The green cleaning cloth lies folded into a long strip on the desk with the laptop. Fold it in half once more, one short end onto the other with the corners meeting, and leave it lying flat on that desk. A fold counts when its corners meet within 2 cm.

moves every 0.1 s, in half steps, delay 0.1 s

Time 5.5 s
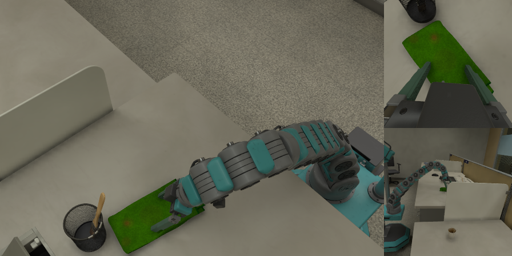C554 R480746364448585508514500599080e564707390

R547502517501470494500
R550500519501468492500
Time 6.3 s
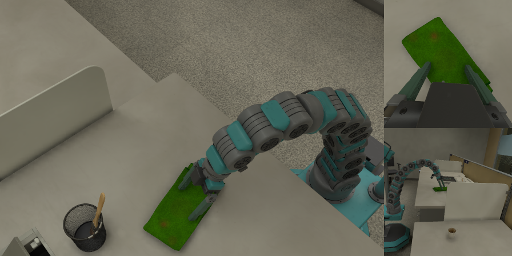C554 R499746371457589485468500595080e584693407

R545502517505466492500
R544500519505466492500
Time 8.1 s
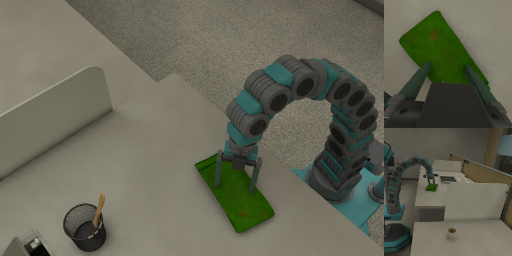C554 R530746381494597476403499522080e587688425

R511472473503532508488
R515480467503534508500
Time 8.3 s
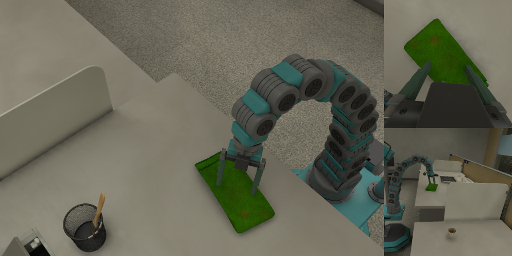C554 R532741378488597479406496534075e592686420

R516484461501534508490
R516488459501534508500
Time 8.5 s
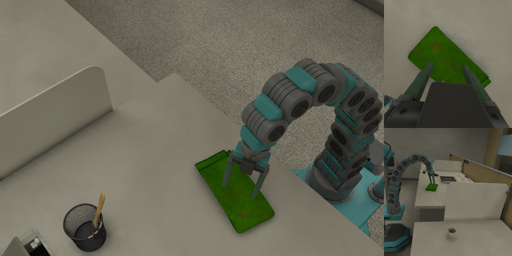C554 R533739374483597482411493545063e596685415

R518492460501534508493
R520496462501534508500
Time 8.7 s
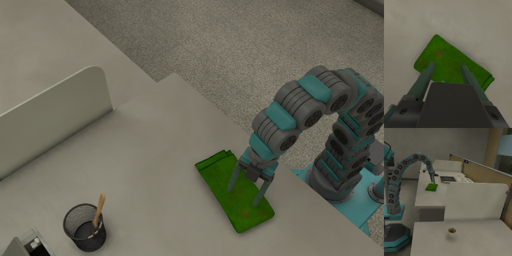C554 R535738369478596485418490557057e600685410

R518498464503534508493
R516500465503534508500
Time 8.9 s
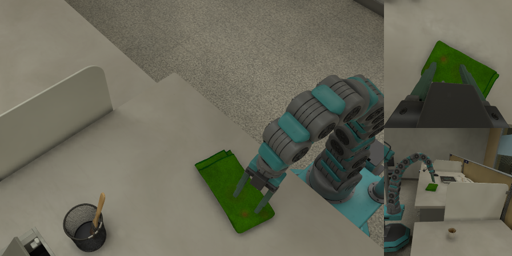C554 R537738366474596488425487564054e603685407

R515502471501532508495
R512502481501530506500
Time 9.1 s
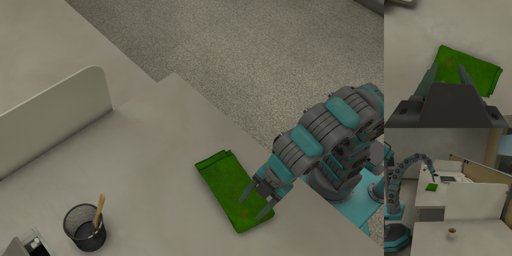C554 R539738361469595494434484574047e606686402

R507502489501530506500
R503502494501524506500
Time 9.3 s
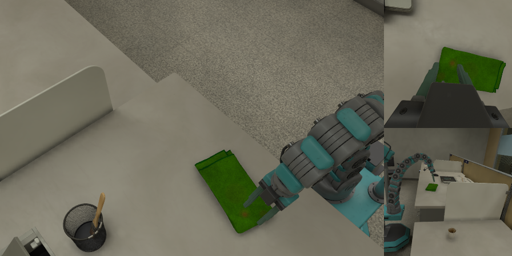C554 R540738359466594499446481582042e609688395

R502500498502518504500
R500498502
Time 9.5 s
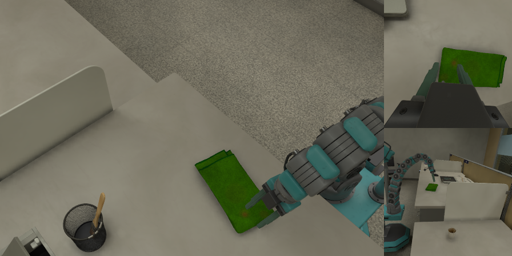C554 R540739358464593502453480586042e609689394

hold
hold
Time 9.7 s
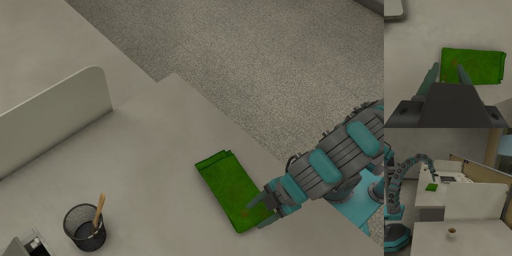C554 R541739358464593504456479587042e609689393

hold
R504508502498498502500
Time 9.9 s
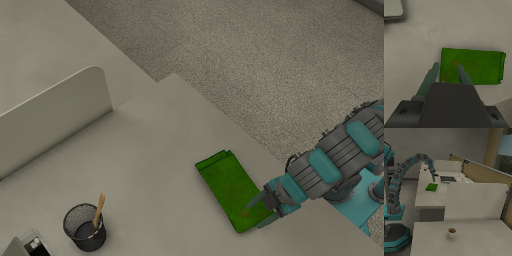C554 R540739358464593504456479587042e609689393

R508518503498494504500
R510528505498494504500
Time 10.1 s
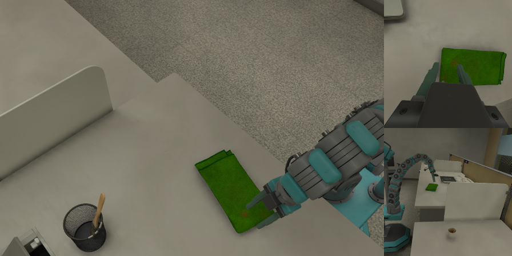C554 R540739358463593503456479587042e610689393

R506536505498496504500
R504532504500496502500
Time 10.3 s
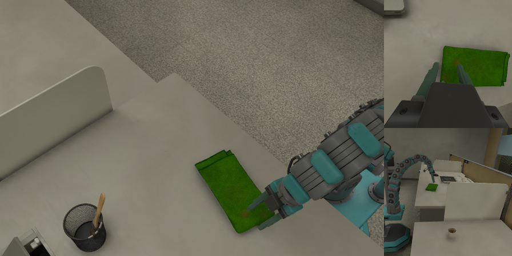C554 R542742358461592502454479586042e614689395

R502520502500496502491
R500510504502500502500
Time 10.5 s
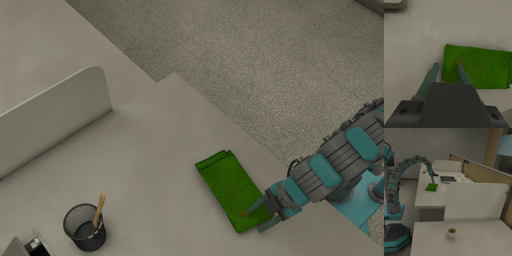C554 R542746358461592501453479586042e616690395

R499504506506500503483
R497504506510500503500
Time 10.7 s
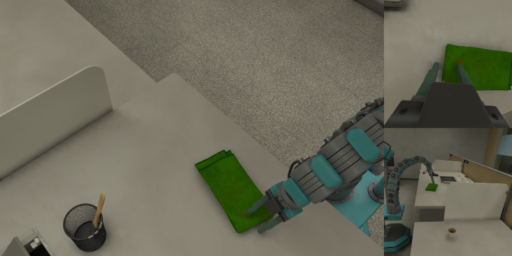C554 R542747358459591501453478586042e617691395

R497504506514500505474
R497504508519500508500
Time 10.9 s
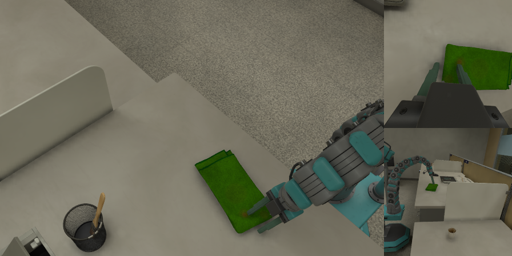C554 R542747358458591503453475585035e618691393

R497502506521500510483
R497502506517502510500
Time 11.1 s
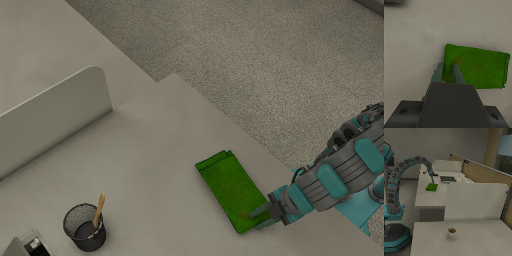C554 R542747358456589509454468583017e619693390

R498502504510502505497
R498504504504500502495
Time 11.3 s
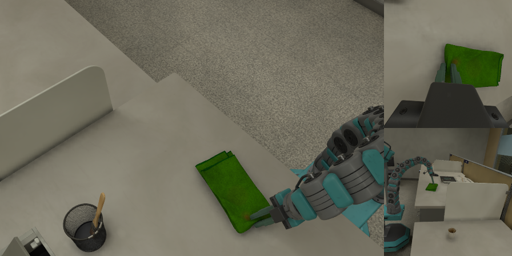C554 R542747359452586515455461581011e621695387

R496504504502500500495
R498502502500500500500
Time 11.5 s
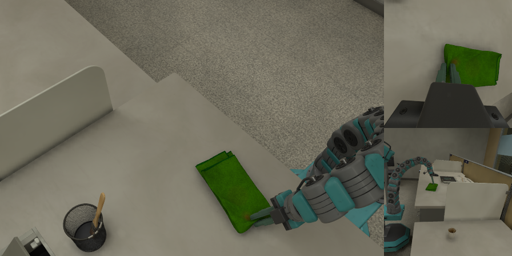C554 R542747359451586517456459580007e621695386

hold
R500500500
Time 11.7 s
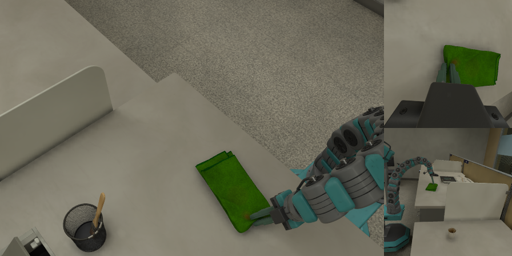C554 R542747359451586517456459580007e621695386

R500492500494500495500
R498482502489500493500
